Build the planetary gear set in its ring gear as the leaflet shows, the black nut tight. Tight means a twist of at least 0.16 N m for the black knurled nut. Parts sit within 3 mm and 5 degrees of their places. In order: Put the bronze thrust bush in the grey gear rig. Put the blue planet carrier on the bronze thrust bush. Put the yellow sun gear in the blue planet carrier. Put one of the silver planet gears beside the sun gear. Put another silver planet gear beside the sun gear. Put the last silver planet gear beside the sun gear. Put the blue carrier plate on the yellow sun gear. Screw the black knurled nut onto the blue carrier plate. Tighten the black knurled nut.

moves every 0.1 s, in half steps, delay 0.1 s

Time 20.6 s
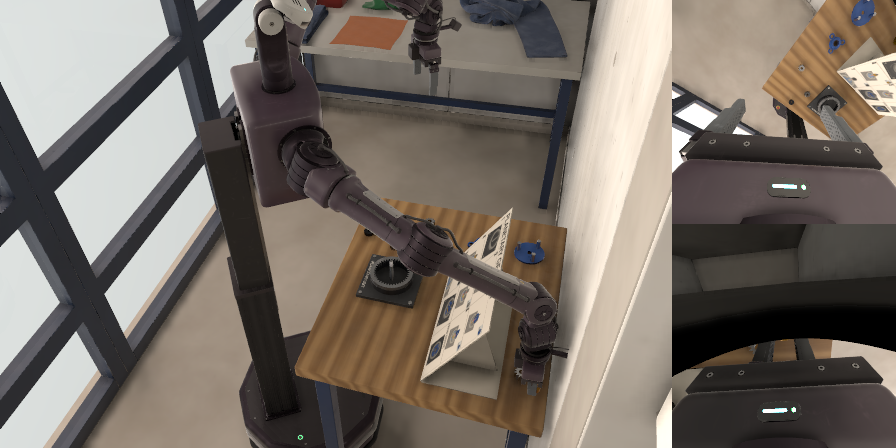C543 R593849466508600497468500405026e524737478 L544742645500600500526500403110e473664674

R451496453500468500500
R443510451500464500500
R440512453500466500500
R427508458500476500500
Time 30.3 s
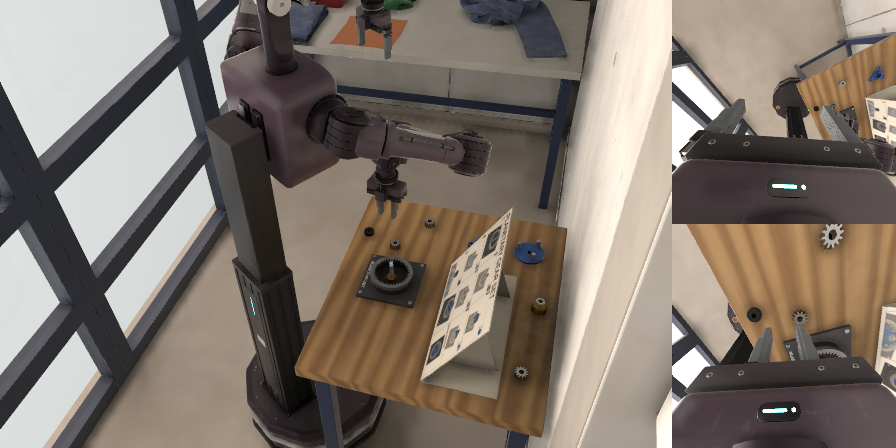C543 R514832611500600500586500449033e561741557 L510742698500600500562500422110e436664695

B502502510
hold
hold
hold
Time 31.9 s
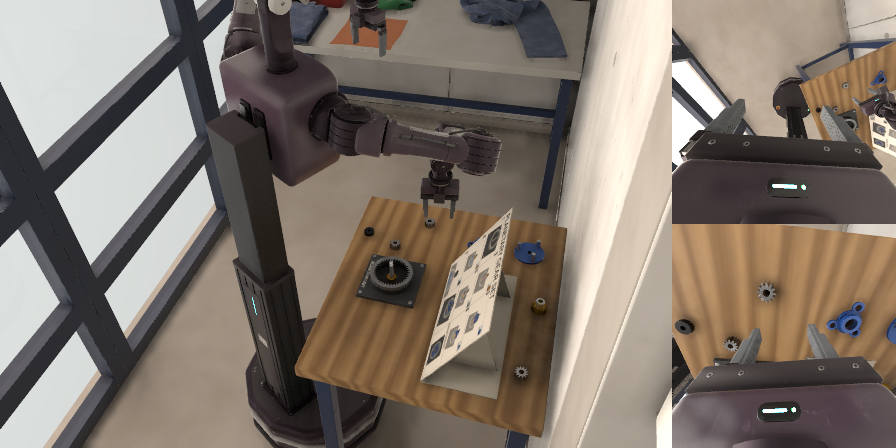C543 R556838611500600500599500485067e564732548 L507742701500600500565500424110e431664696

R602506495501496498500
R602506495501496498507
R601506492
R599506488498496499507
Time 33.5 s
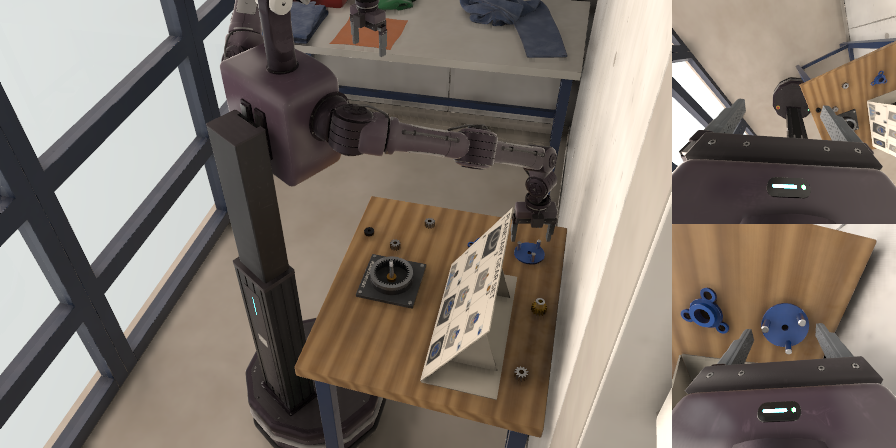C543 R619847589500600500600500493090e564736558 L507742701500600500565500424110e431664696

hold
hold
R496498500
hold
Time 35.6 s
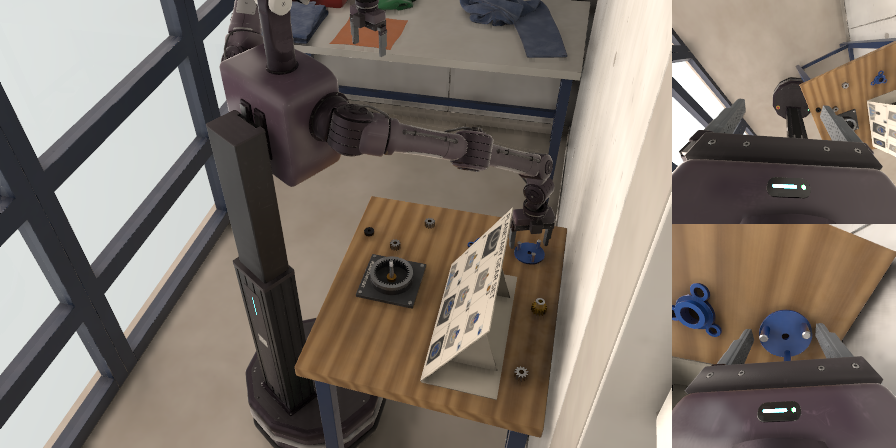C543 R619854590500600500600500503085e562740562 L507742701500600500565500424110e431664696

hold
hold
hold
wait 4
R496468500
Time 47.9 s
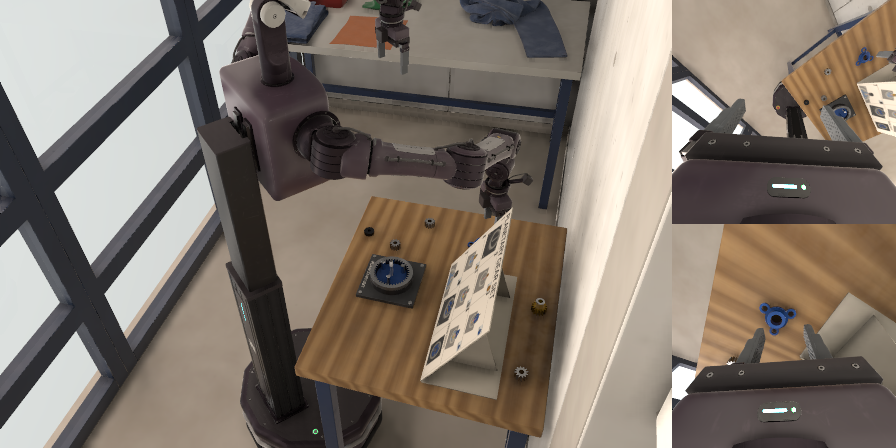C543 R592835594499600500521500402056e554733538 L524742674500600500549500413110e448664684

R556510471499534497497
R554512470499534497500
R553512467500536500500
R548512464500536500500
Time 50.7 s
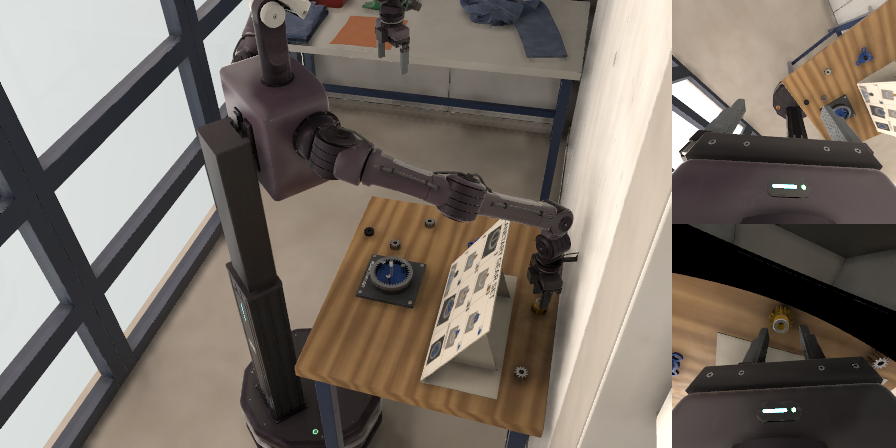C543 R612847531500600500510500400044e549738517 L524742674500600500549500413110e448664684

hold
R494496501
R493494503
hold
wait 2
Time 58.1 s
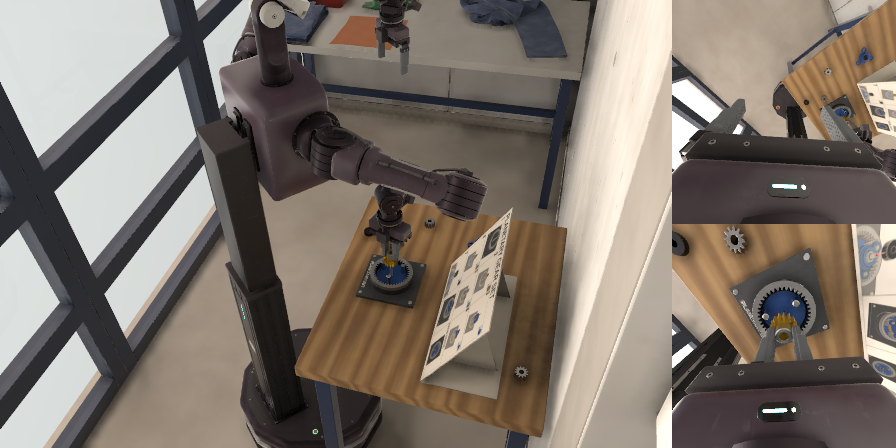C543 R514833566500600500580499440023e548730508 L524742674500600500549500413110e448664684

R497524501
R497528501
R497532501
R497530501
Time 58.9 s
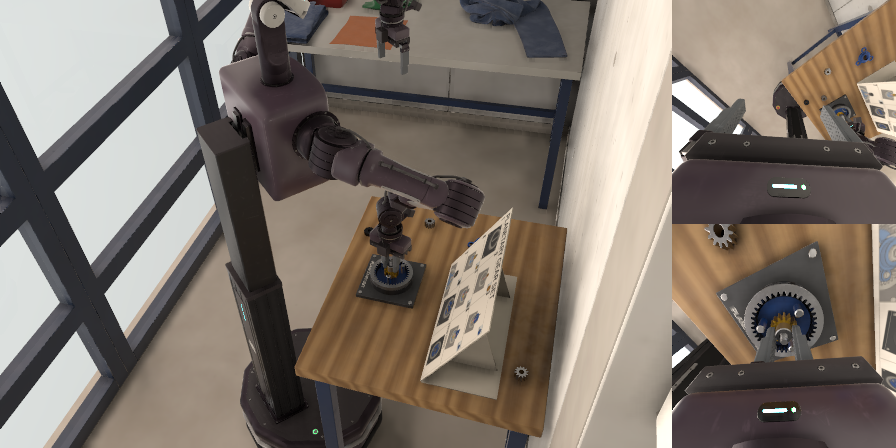C543 R514845566500600500580499440023e547737511 L524742674500600500549500413110e448664684

hold
R497500501500500500510
R497494501500500500506
R497472501
R500450504e507474497
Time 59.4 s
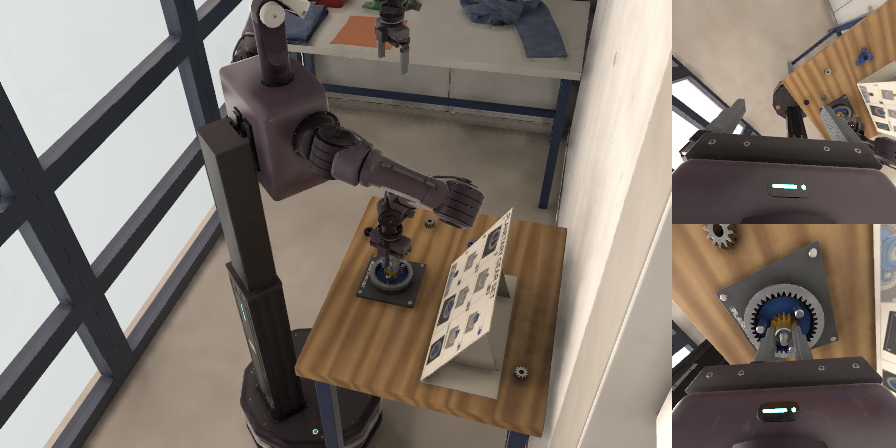C543 R514845566500600500580500440030e547737510 L524742674500600500549500413110e448664684

R509440520e514468511
R522442537500500500510
R536462560
R547482576500500500517
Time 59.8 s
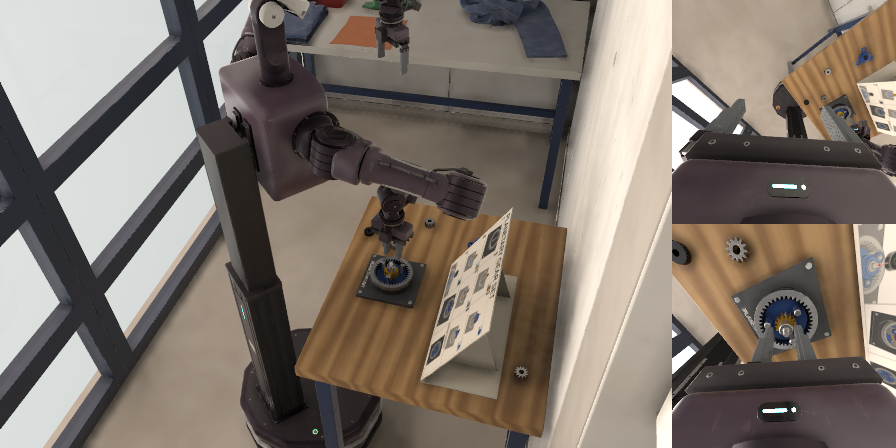C543 R516833570500600500580500440029e549731512 L524742674500600500549500413110e448664684

R551496585
R548504586500500500514e515502578
R546512585e512502580
R545516584
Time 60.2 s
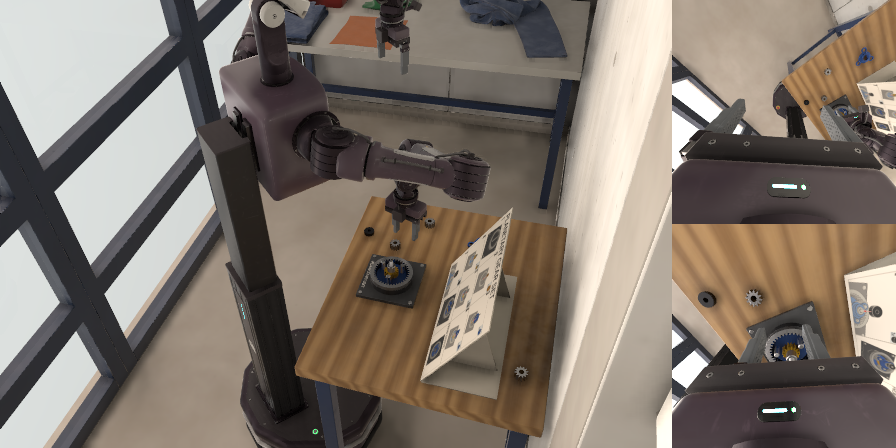C543 R527831588500600500580500440053e553730527 L524742674500600500549500413110e448664684

R546520582
R547526581500498500500
R547528581
R544530577e488514577
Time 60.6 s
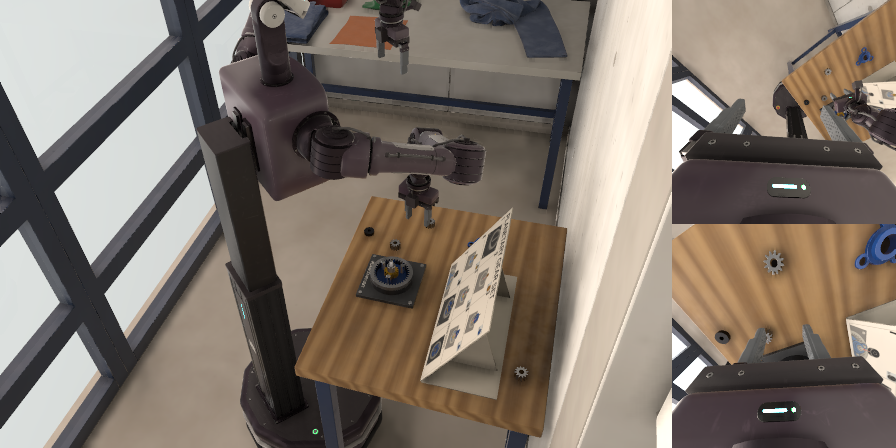C543 R538836607499600500580500440053e554733543 L524742674500600500549500413110e448664684

R537540563501498498500
R525546546
R512546522
R506538506
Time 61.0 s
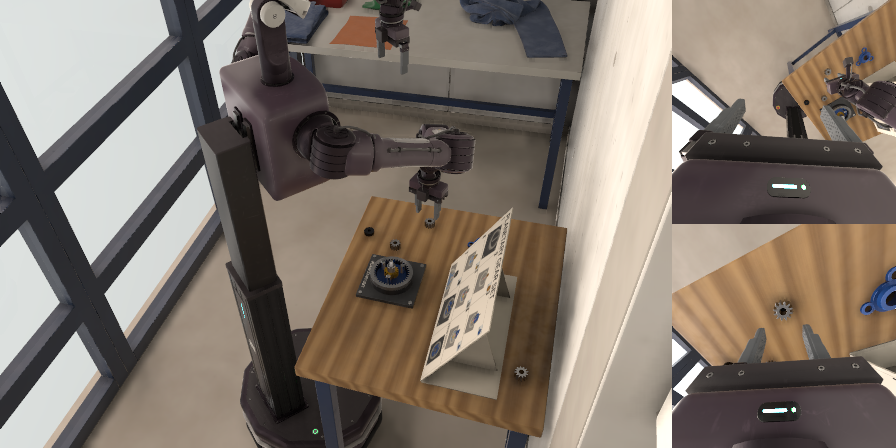C543 R546845621499600500581500441053e550738558 L524742675500600500549500413110e448664684

R501524498
hold
R499500497
hold
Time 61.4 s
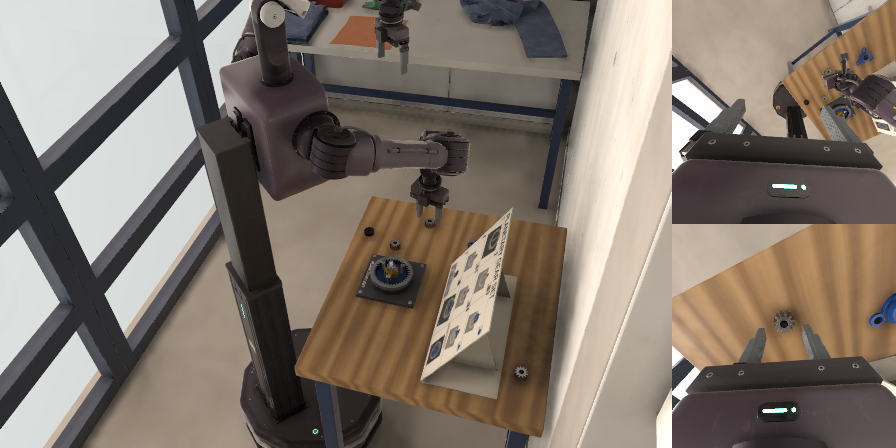C543 R547851622500600500581500441053e549741560 L523742674500600500549500413110e448664684

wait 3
R500500496
hold
hold
R499498497
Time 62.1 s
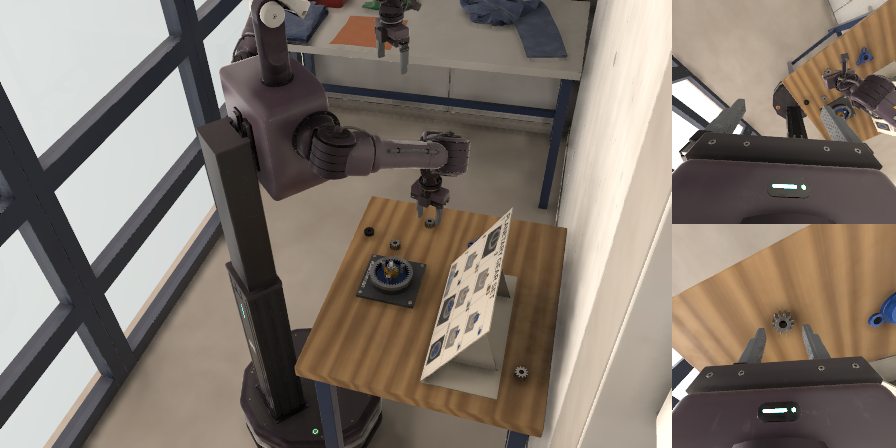C543 R548851622500600500581500441053e549741560 L524742675500600500549500413110e448664684

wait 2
R500506504
R502516508500498500500
R500520504
R499518502
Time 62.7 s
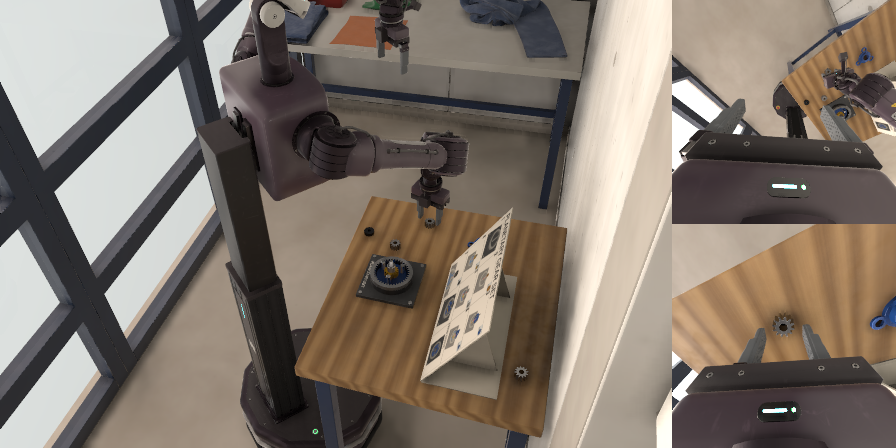C543 R548853623500600500581500441053e548742561 L524742674500600500549500413110e448664684

R498512499
hold
hold
R499498497500500500469
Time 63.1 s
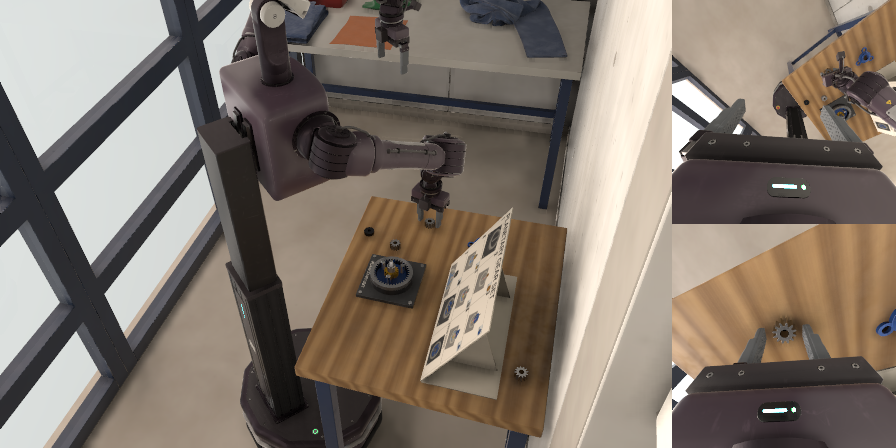C543 R548856624500600500581500442053e547744562 L524742675500600500549500413110e448664684

hold
hold
hold
hold
hold
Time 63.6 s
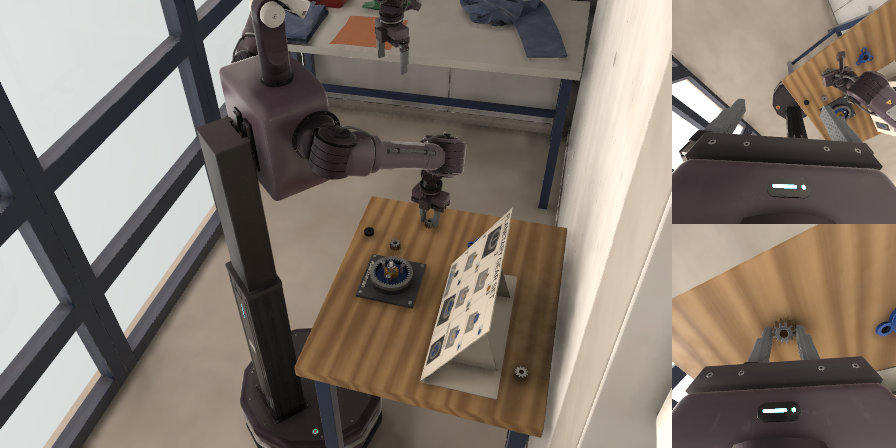C543 R548856623500600500581500442033e547744562 L524742675500600500549500413110e448664684

hold
hold
R498472499
R498444496e515464488
R497428486501502498500
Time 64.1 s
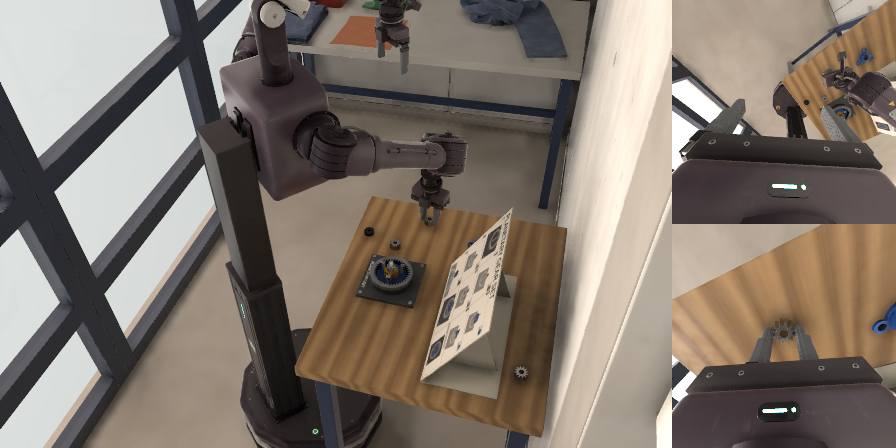C543 R548852624500600500581500442032e548743562 L524742675500600500549500413110e448664684

R492428471500506500500
R483442445500518500500
R476460421500526500500
R472472408500524500500
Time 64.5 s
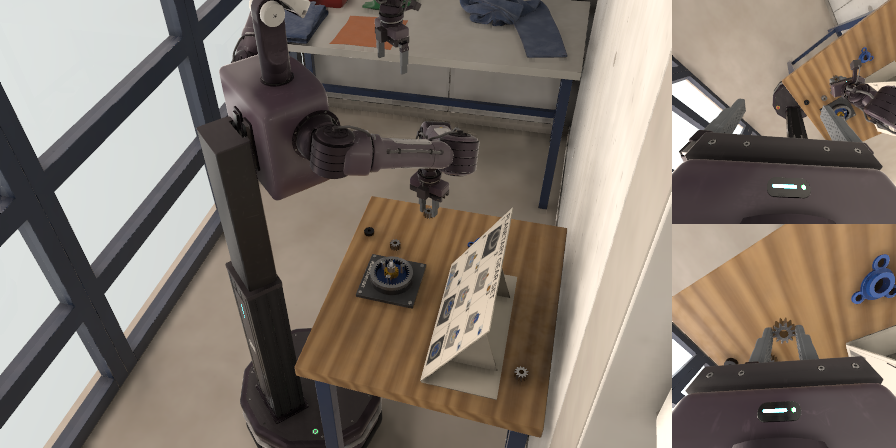C543 R546838615501600500575500434032e552735552 L523742675500600500549500413110e448664684

R470476404499518502500e506486414
R468478403499512502500e500482416
R467476405500508500500e494480414
R460476409500510500500
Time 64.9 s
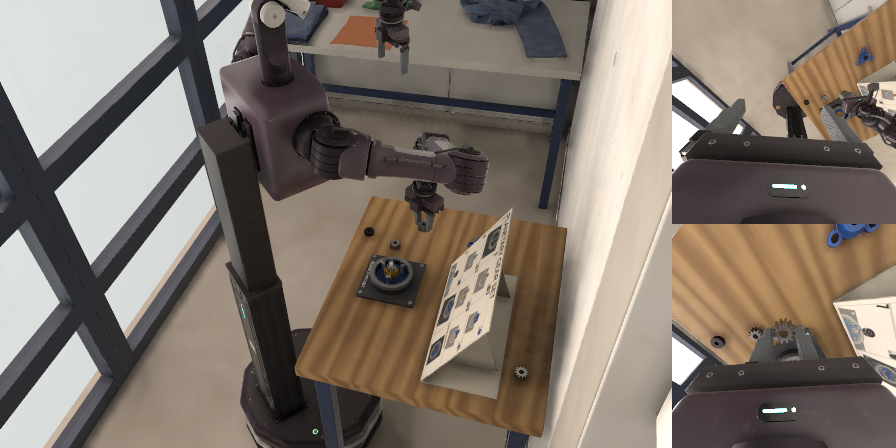C543 R539833594500600500567500425032e554732532 L524742674500600500549500413110e448664684

R451474416500518500500
R445472421499526502500
R444474428499530502500
R450482441498526499500
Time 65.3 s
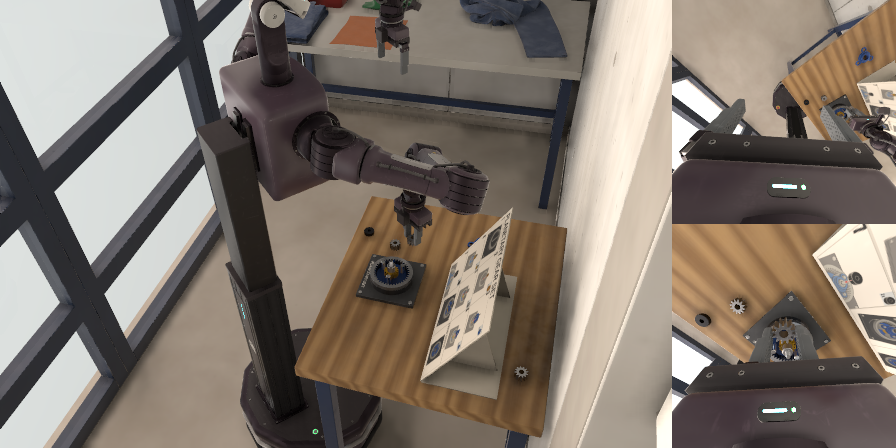C543 R529827576500600501554501416032e550729513 L524742674500600500549500413110e448664684

R462496458498520499500
R479512477e494502487
R491522492e500504500
R498518499500500500500
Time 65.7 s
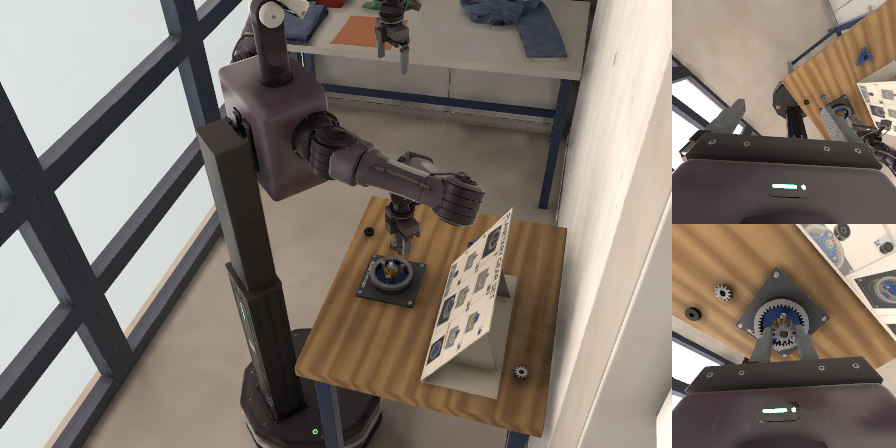C543 R522828568501600500544500410032e546729504 L524742674500600500549500413110e448664684

hold
hold
hold
hold
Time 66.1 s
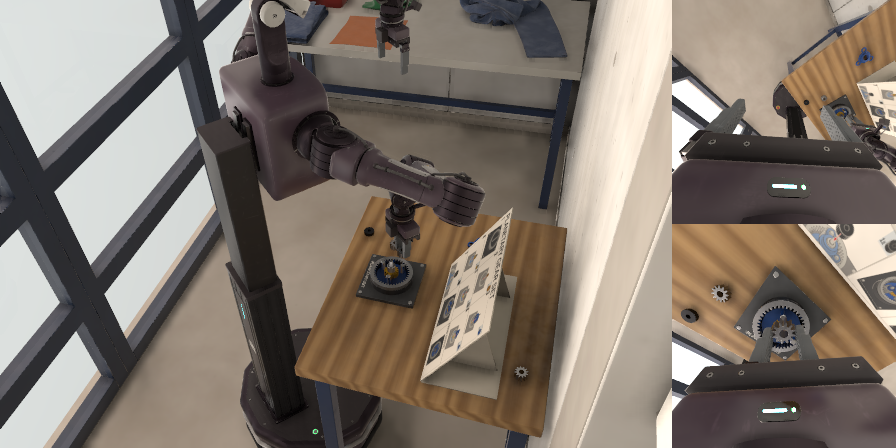C543 R522830568500600500543500410032e546730504 L524742674500600500549500413110e448664684

hold
R498500503
hold
R497498501
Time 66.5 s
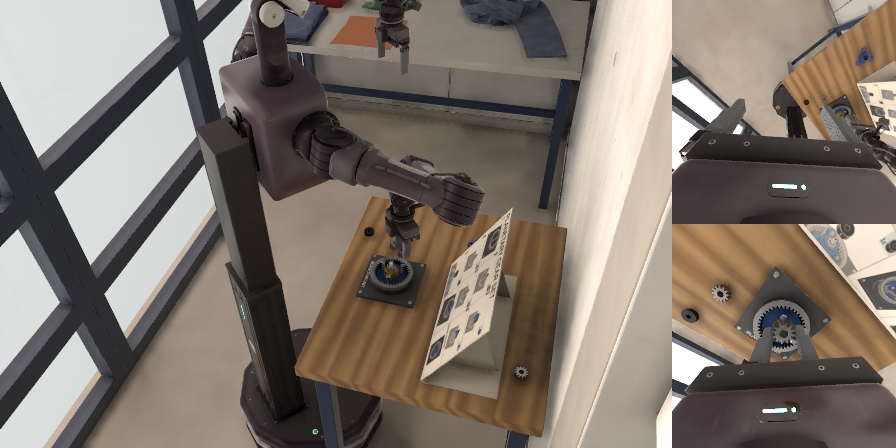C543 R522830568500600500544500410032e546730505 L524742674500600500549500413110e448664684

hold
hold
hold
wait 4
R496512500
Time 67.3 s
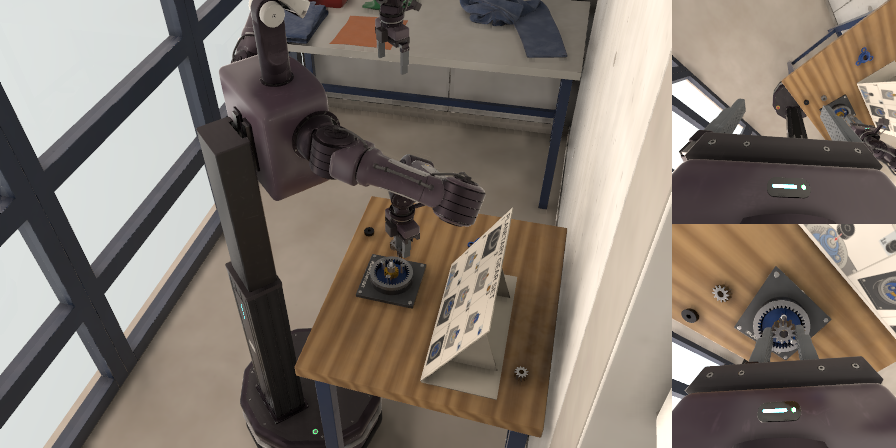C543 R522830568500600500543500410032e546730505 L524742674500600500549500413110e448664684

R496526500
R496534500
R497534498
R498532499
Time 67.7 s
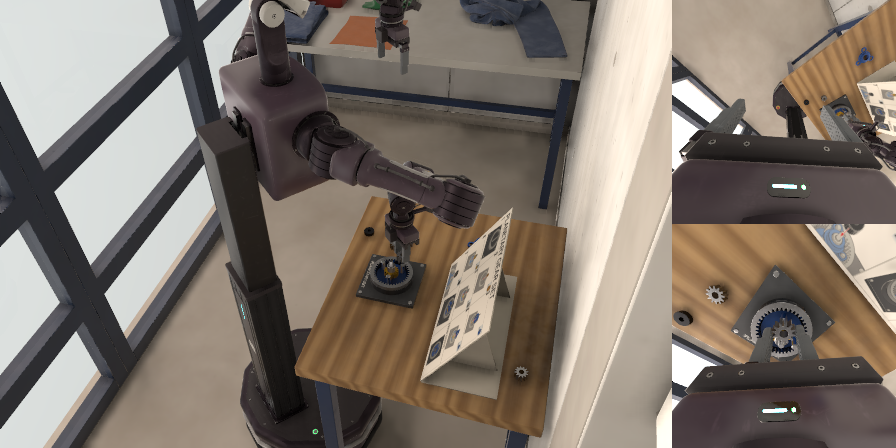C543 R522836568500600500543500410032e546732506 L524742674500600500549500413110e448664684

R497526501
R497518501
R497512501
R497506501
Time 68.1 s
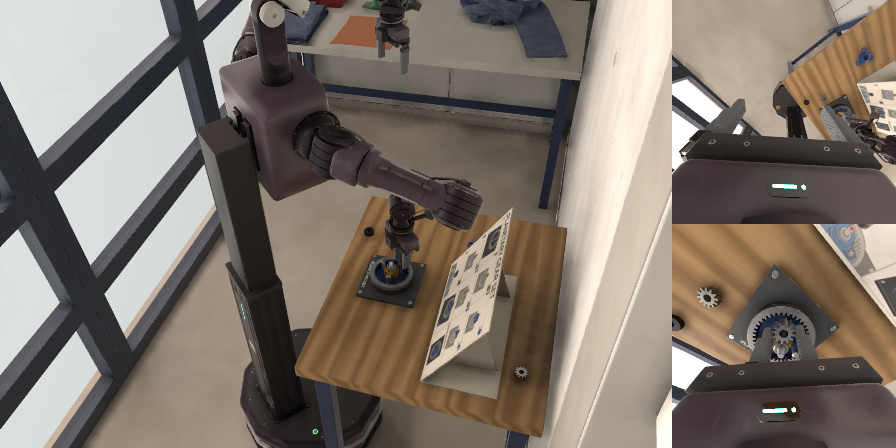C543 R522842568500600500544500410032e546735507 L524742674500600500549500413110e448664684

R498502499
hold
hold
hold
R497504501500492500500
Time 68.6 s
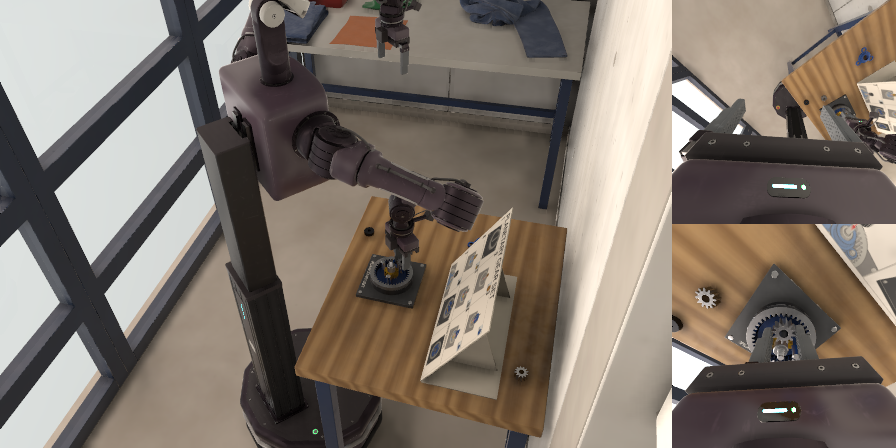C543 R522842568500600500543500410032e546736507 L524742674500600500549500413110e448664684

R497508501500488500500
R497510501500504500500e506500506
R497508501500520500500
R497510501500520500500
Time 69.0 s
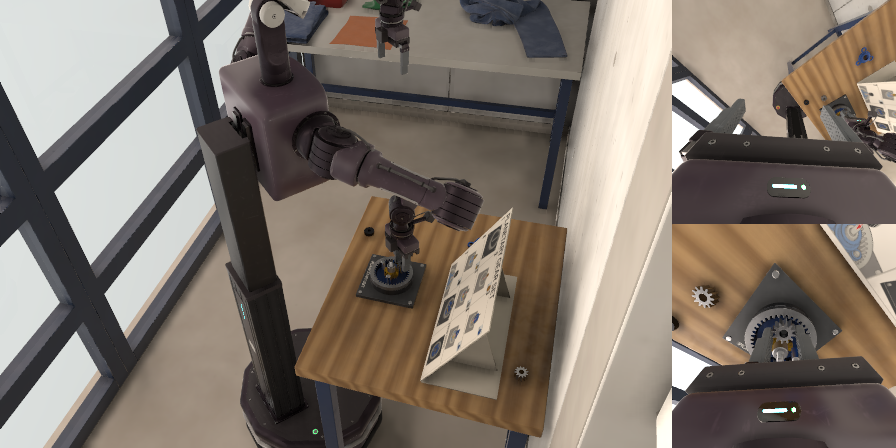C543 R522844568500600500543500410032e546736508 L524742674500600500549500413110e448664684

R498514499500512500500
R497516501
R497514501
R497508501
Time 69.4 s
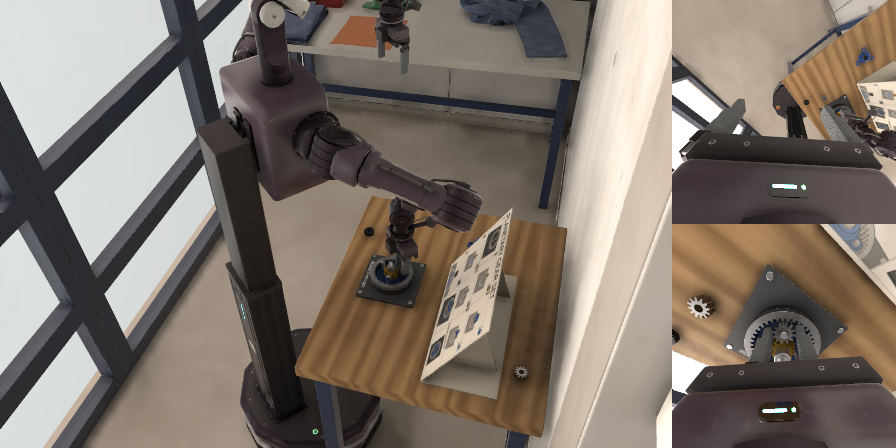C543 R522848568500600500536500407032e546738509 L524742674500600500549500413110e448664684

hold
hold
R497498501
hold
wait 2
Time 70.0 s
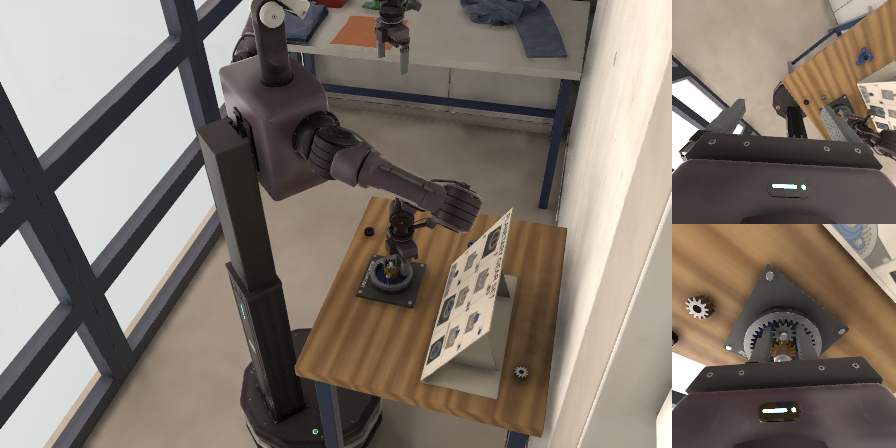C543 R522848568500600500536500407032e546738509 L524742674500600500549500413110e448664684

R498500499500500500510
R498496499500500500506
R498470499
R500442500
R504432500500496500500
R513434501500492500500
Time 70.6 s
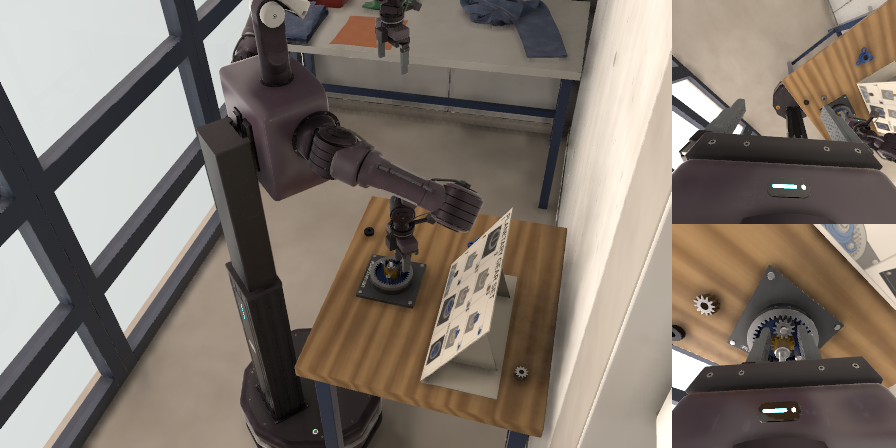C543 R522842568500600500536500407038e546736507 L524742674500600500549500413110e448664684

R520454503500480500500
R526478504500468500503e505478503
R532492506500464500500
R534496509500464500507
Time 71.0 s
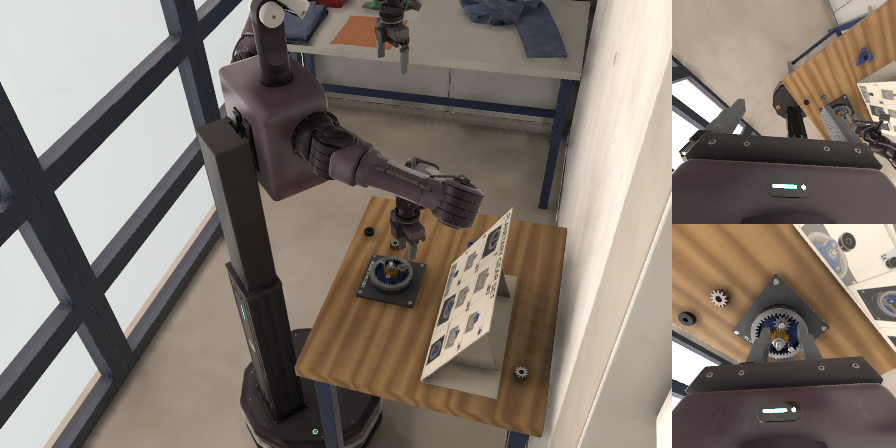C543 R526832568500600501550501413038e546730504 L524742674500600500549500413110e448664684

R530498528500468500500
R521502550498474499511
R491512572498476499500
R460522588500476500504
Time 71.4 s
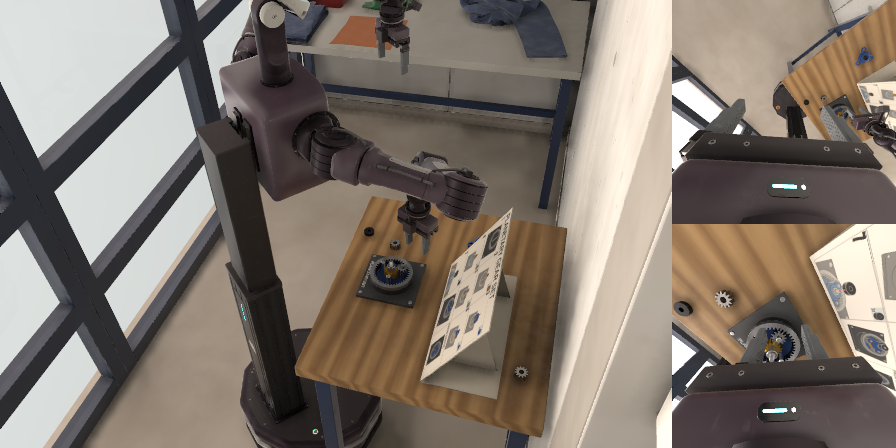C543 R533832574500600500569500428049e549729510 L524742674500600500549500413110e448664684

R446528591501476498500e519532618
R441534584501478498500
R449544567500486500500
R460554546
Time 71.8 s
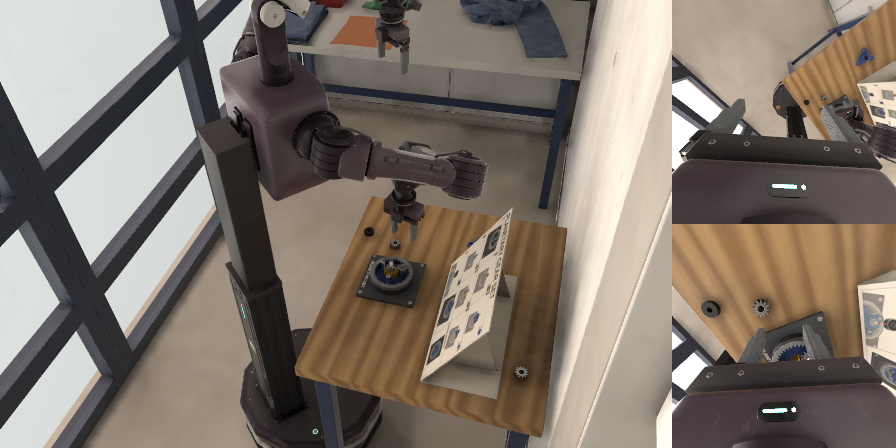C543 R524838594500600500581500442053e553736534 L524742675500600500549500413110e448664684

R477554521
R492546505503500499500
R498526499
R499508497
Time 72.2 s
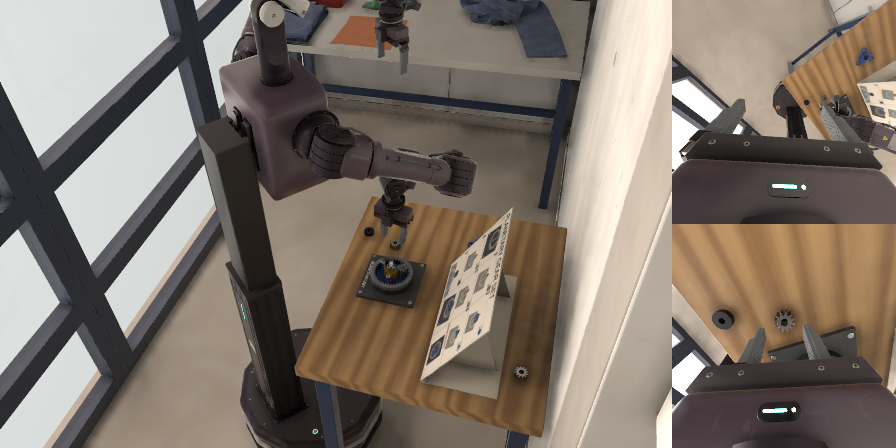C543 R518850601500600500583500444053e550745544 L523742675500600500549500413110e448664684

hold
hold
hold
R501518503500498500500e497504512
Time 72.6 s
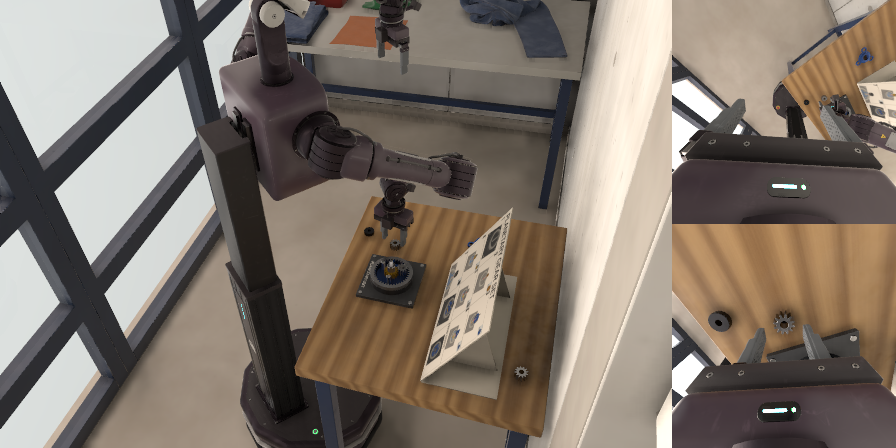C543 R518851600500600500583500444053e550745543 L524742674500600500549500413110e448664684

R504532505500498500468e494510517
R502524504500498500500
hold
hold
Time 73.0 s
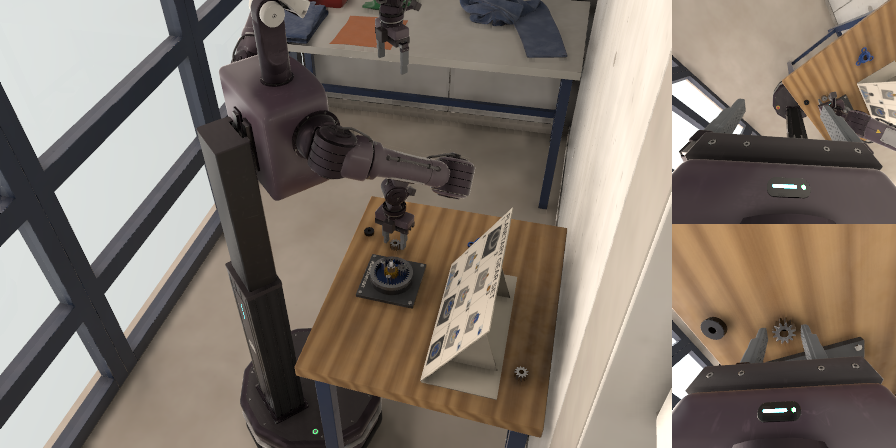C543 R519856601500600500583500445041e549747545 L524742675500600500549500413110e448664684

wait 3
R498498499
hold
hold
R498474499
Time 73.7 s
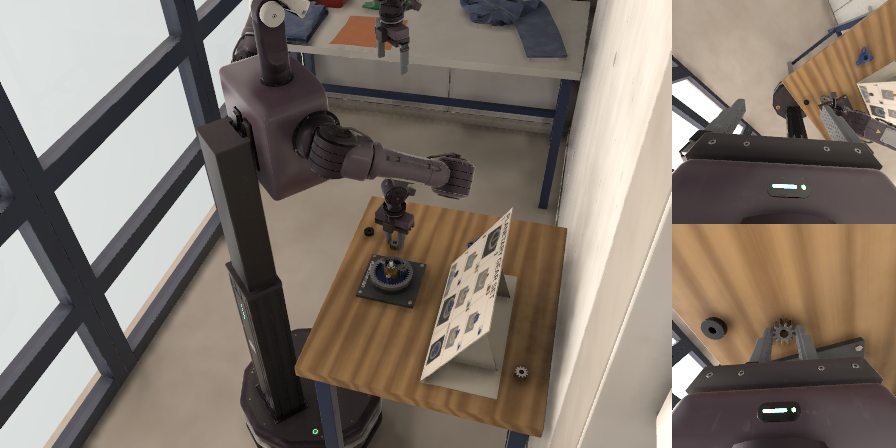C543 R519856601500600500583500445032e549747545 L524742675500600500549500413110e448664684

R498446499
R498430496
R491426488498498499500
R483432463498486499500e514462473
